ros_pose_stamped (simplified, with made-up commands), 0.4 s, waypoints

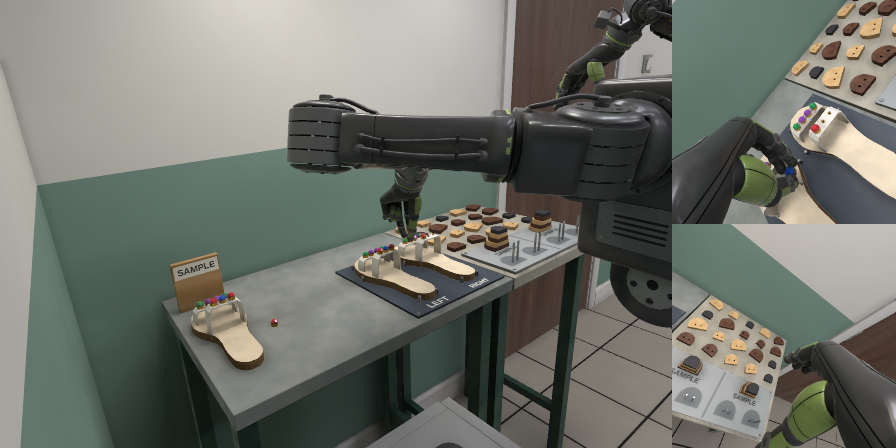R 395 -271 349, 0 0 -100, 100 0 0, 96, tips 15 -12 123, 21 106 124, 4 106 125, -13 107 122, -28 104 102. L 475 165 105, -3 -2 -100, -97 23 2, 6, tips 15 -36 125, 24 -57 126, 7 -56 125, -10 -42 59, -22 -41 54. Camera -267 688 424, 86 -40 -30, -44 -90 -7
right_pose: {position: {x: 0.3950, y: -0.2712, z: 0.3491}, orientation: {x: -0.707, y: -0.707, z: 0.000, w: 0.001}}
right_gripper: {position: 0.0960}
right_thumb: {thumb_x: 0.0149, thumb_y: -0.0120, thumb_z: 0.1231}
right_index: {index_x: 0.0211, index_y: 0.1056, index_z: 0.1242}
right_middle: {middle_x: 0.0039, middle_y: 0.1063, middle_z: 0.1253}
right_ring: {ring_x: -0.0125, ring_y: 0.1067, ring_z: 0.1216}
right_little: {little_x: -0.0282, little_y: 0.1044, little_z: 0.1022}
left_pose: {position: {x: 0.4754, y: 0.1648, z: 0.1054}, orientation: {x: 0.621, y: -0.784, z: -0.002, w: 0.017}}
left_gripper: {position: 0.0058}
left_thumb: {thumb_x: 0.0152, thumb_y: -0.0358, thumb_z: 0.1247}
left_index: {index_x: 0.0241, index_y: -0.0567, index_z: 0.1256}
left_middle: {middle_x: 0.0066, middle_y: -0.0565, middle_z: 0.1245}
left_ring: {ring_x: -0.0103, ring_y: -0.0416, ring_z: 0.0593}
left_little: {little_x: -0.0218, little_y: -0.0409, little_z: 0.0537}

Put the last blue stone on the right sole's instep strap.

right_pose: {position: {x: 0.3947, y: -0.2724, z: 0.3499}, orientation: {x: -0.707, y: -0.707, z: -0.001, w: 0.000}}
left_pose: {position: {x: 0.5076, y: 0.0924, z: 0.1048}, orientation: {x: 0.641, y: -0.767, z: -0.002, w: 0.014}}
left_gripper: {position: 0.0000}
left_thumb: {thumb_x: 0.0159, thumb_y: -0.0419, thumb_z: 0.1229}
left_index: {index_x: 0.0232, index_y: -0.0529, index_z: 0.1244}
left_middle: {middle_x: 0.0064, middle_y: -0.0547, middle_z: 0.1240}
left_ring: {ring_x: -0.0105, ring_y: -0.0419, ring_z: 0.0591}
left_little: {little_x: -0.0214, little_y: -0.0409, little_z: 0.0536}
